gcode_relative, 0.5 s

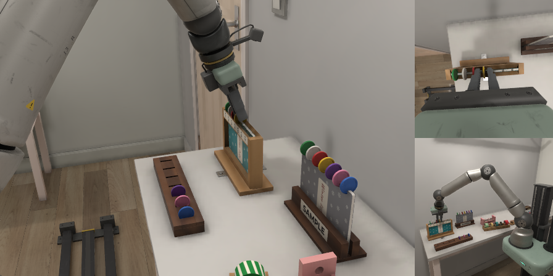R 459 -456 143, 0 -33 -94, -100 0 0, 16. Base. Camera -355 -192 473, 89 -21 -41, -25 -97 -4

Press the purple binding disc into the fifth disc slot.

G91 G1 X-0.4 Y16.9 Z17.0
